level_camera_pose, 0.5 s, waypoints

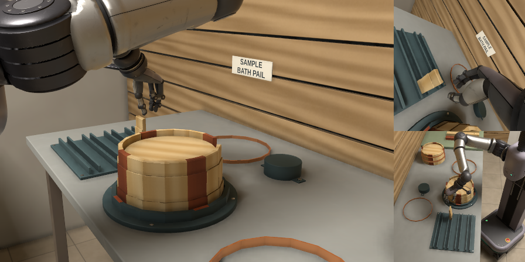R -116 236 962, 4 100 5, 57 -7 82, 19, tips 13 23 105, 20 55 106, 6 55 105, -8 34 55. Base. Camera 380, 0 29 96, 100 0 0
R471559491504600505557493582019t500500500i500500500m500500500r500500500 B500500500

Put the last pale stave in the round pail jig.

R464564499506600503583494555020t500499500r500500499 B500499500
